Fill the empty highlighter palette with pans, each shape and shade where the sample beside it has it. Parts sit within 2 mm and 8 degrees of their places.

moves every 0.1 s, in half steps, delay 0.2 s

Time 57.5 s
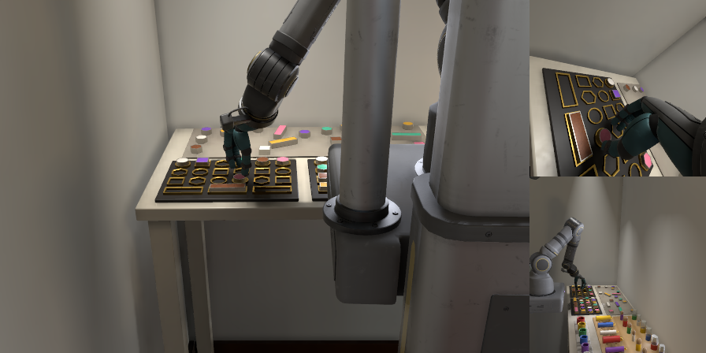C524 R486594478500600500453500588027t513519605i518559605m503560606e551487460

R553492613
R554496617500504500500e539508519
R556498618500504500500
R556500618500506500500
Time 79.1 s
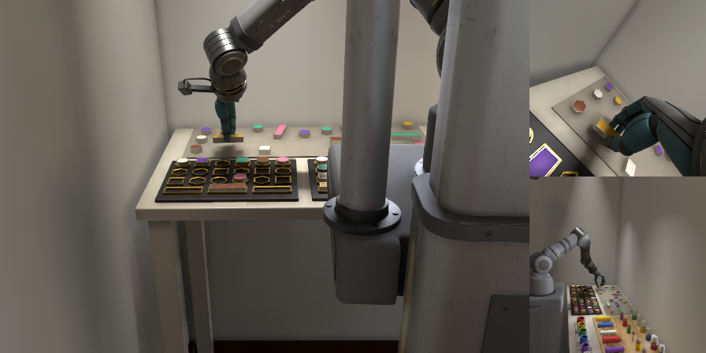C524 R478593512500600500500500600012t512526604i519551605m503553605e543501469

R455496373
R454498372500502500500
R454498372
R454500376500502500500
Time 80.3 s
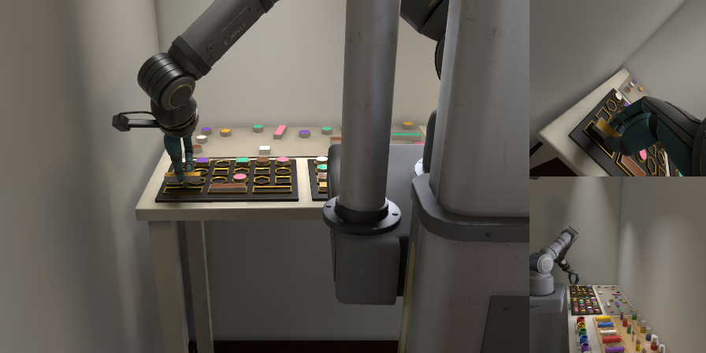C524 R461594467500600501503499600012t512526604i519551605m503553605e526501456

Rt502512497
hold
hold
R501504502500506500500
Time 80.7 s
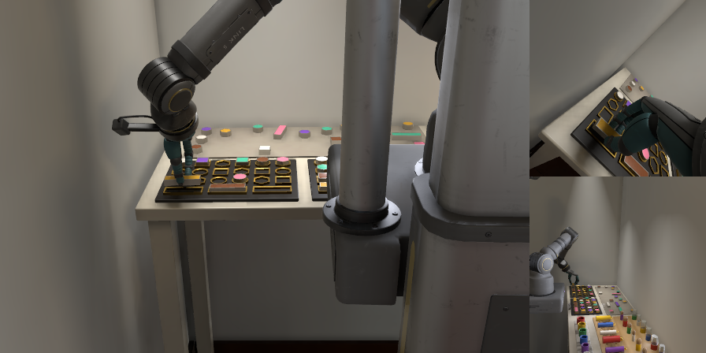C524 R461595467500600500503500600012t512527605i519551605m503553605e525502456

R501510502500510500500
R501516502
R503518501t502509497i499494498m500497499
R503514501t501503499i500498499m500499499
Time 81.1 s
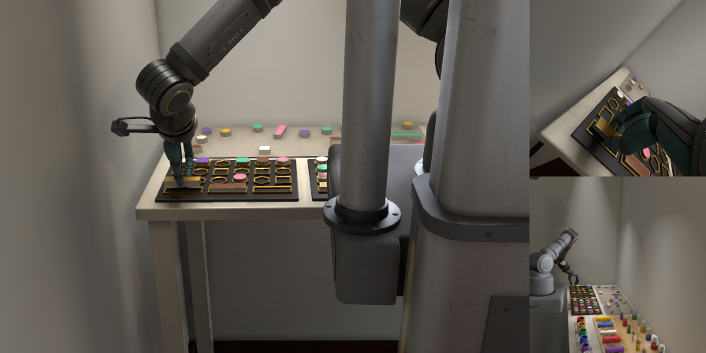C524 R461596468500600501506499600012t513527605i519551605m503553605e524502456

R503510501t500499500i500501500m500501500
Rt500499500i500501500m500502500
R501502502t500498500i500502500m500502500
Rt500498500i500502500m500503500
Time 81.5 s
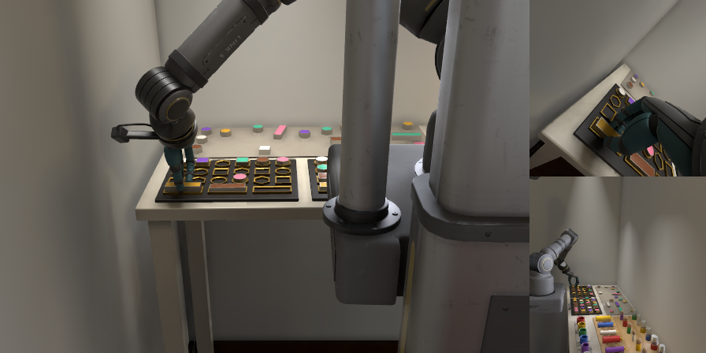C524 R461598468500600501507499600015t513525605i519552605m503553605e523504456

Rt500497500i500503500m500503500
Ri500503500m500501500
hold
R502496499i499501500
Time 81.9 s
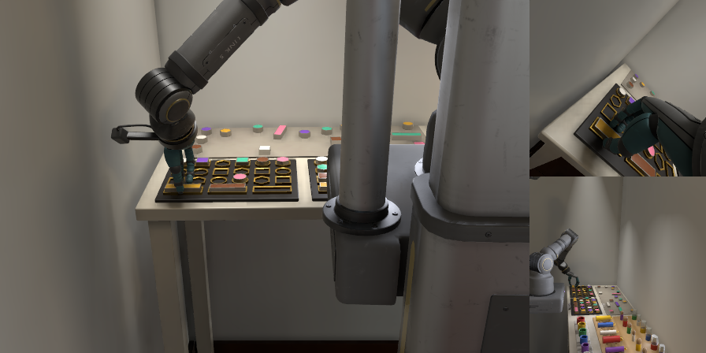C524 R461599468500600501507499600020t513523605i519555606m503556605e523504456

R503488501
R502476503
R505464516
R507456535500502500500t500498500i500502500m500503501
R514462571500504500500t500495500i500505500m500506501
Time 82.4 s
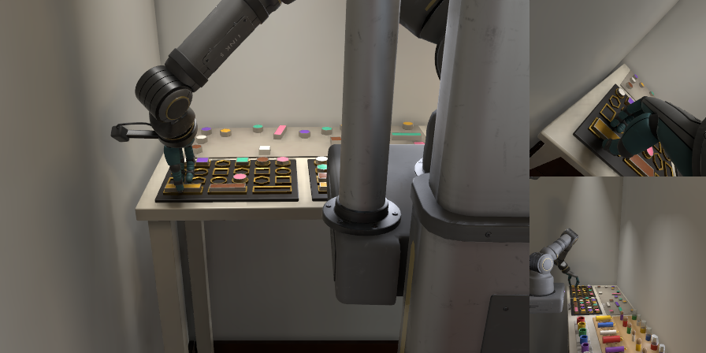C524 R461597468500600501507499600022t513522605i518557606m503556605e523504456

R522472603500506500500m500506500
R527484631500506500500
R531492645500506500500e540512544
R532496651500506500500
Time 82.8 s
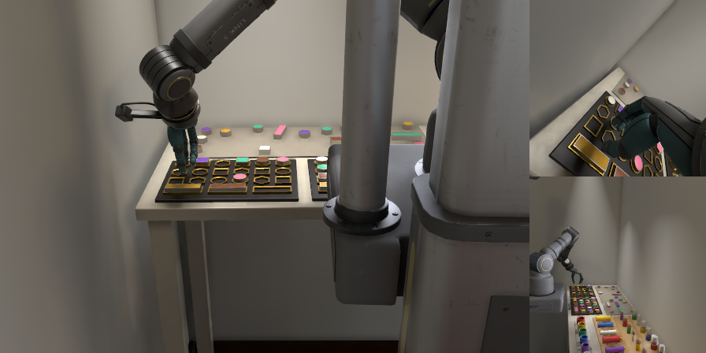C524 R463592476500600501509499600029t513518605i518560606m503561606e528501458

R533498653500506500500
R533498653500508500500
R533498653
R533500653501508502500
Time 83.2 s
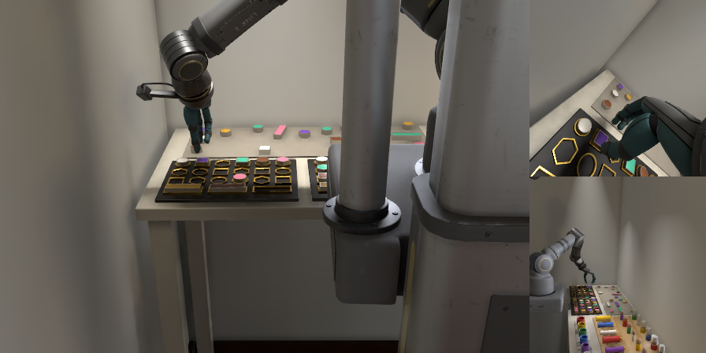C524 R467591499500600500512500599032t512517605i518561606m503562605e533503465

R532500651501506502500
R529502639501506502500
R527504619501506502500
R520506584
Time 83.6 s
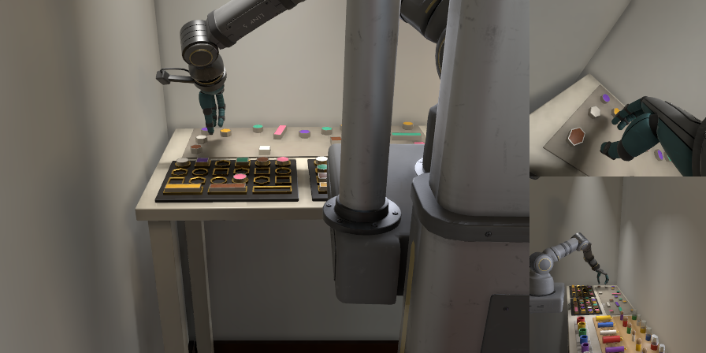C524 R471591523500600500516500599032t512517605i518561606m503562605e536510470

R513506553
R507506524
R503504510
hold
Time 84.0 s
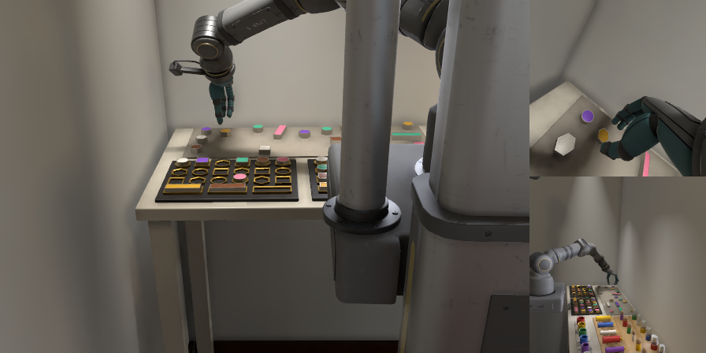C524 R474592539500600499518501598032t512517605i518561606m503562605e535518473

hold
hold
R502512499500502500500
R502524499
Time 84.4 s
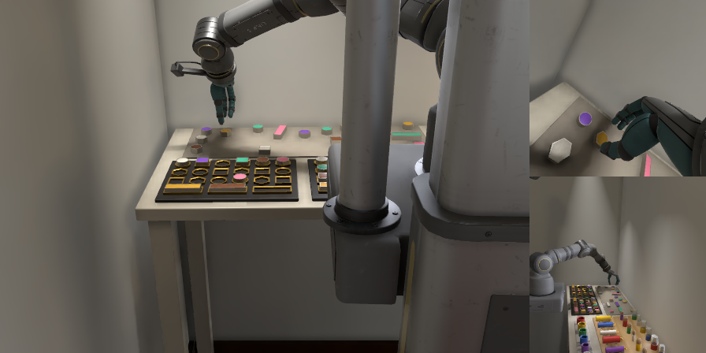C524 R475593540500600500518500598032t512517605i518561606m503562605e535519473

R502536499
R502538499t500505500i500496500m500498500
R502532499t500507500i500494500m500495500
R502522499
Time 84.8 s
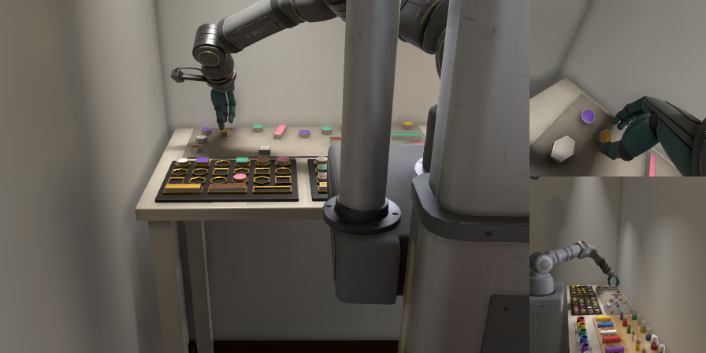C524 R475596540500600500519500598032t512517605i518561606m503562605e534521473

R502512499t500506500i500494500m500495500
Rt500505500i500494500m500495500
Rt500500499i500499499m500495500
Rt500503499i500497499m501500500
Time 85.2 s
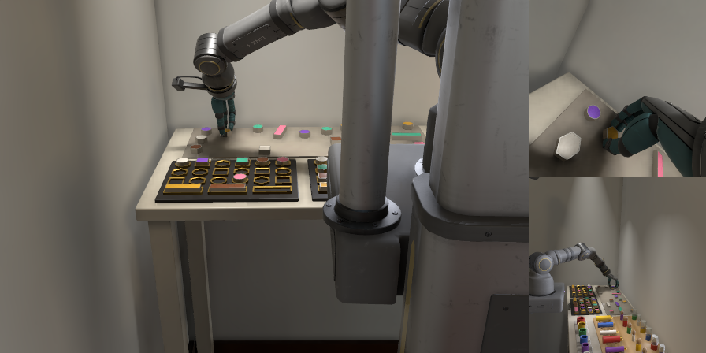C524 R475600540500600500519500598020t513523605i518556606m503557605e534523473

Rt501508497i500495498m500500499
Rt501513497i500492498m500499499
R503498501t501513497m500497499
R501486502i499491498
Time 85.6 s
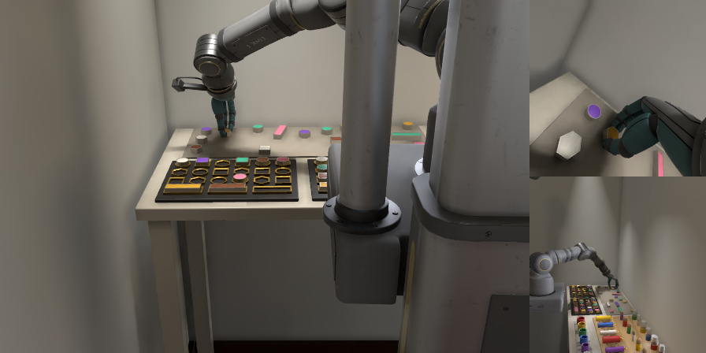C524 R475600540500600500519500598019t512524604i518555605m504556605e533524473

R502474499
R500458488500496500500t502511497
R502450473500490500500
R501454448500478500500
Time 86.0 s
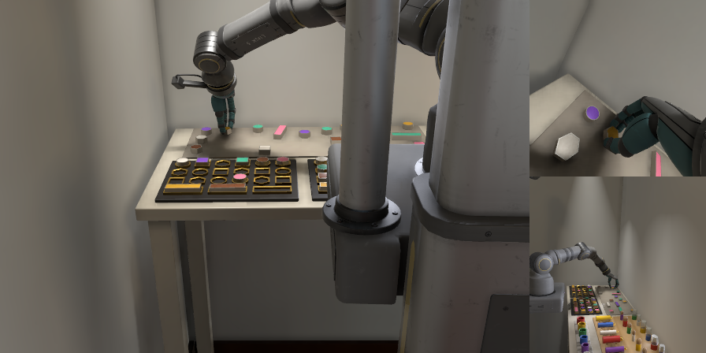C524 R475598540500600500519500598018t512524604i518555606m504556605e534523473

R504466425500466500500
R504482405500458500500
R505492392499452498500
R507498386499452498500
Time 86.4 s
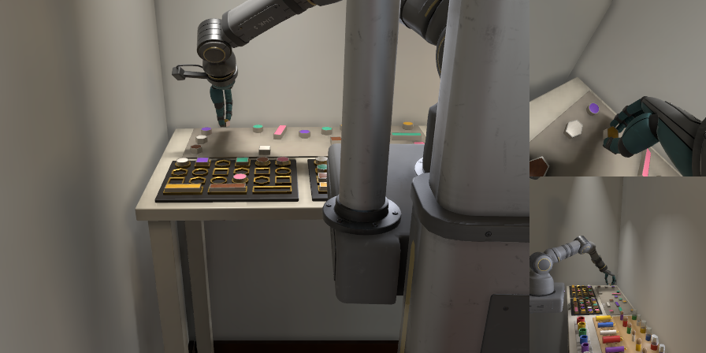C524 R475592532500600500507500600018t512524604i518555606m504556605e538513473

R506500385497450499500
R506500385497450499500
R508500388497452499500
R506502401499456498500
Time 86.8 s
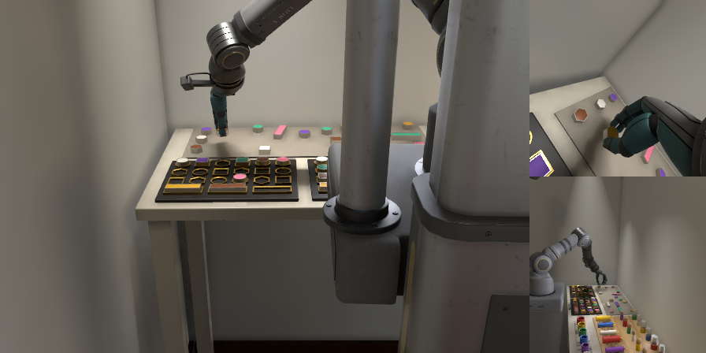C524 R475591514500600501481499598018t513524604i518555606m504556605e544501470

R506506417500464500500
R504512444498476501500
R504514467498486501500
R501516486
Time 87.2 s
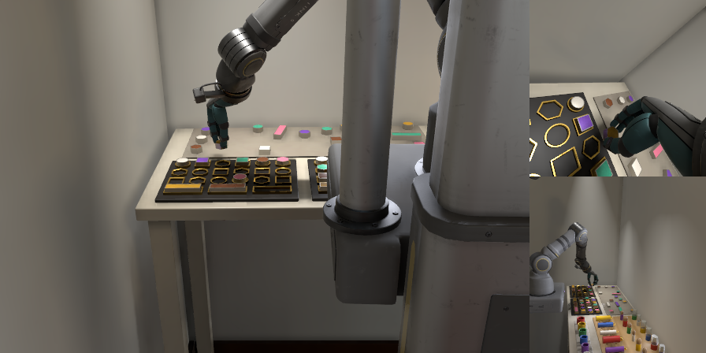C524 R476592499500600501459500591018t513524604i518555606m504556605e548494466

R501514495
R502510499
R503506501
hold
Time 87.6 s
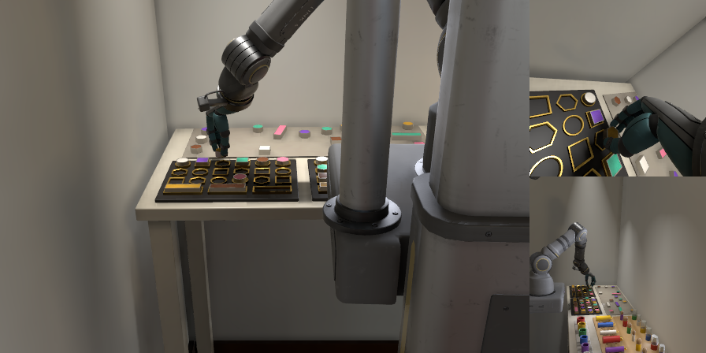C524 R476594496500600500455500589018t513524604i518555606m504556605e548494466

hold
hold
R502504499
R502510499500502500500
R502516499
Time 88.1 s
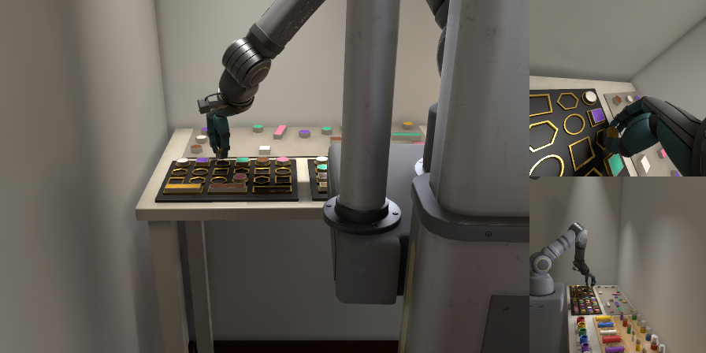C524 R476595496500600500455500589018t513524604i518555606m504556605e547494466

R503518501t501508498i500493498
R503516501t500503500i500498500m500499500
Rt500499500i500501500m500501500
Rt500499500i500502500m500502500
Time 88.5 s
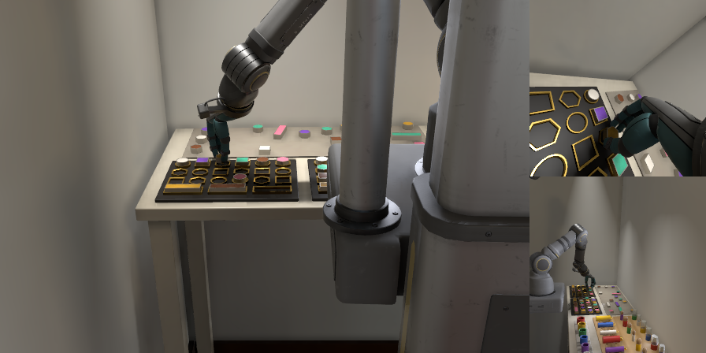C524 R476598496500600500456500590019t512524605i518555606m504556605e547496467

Rt500498500i500502500m500502500
Rt500498500i500502500m500503500
Rt500497500i500503500
Ri500503500m500501500
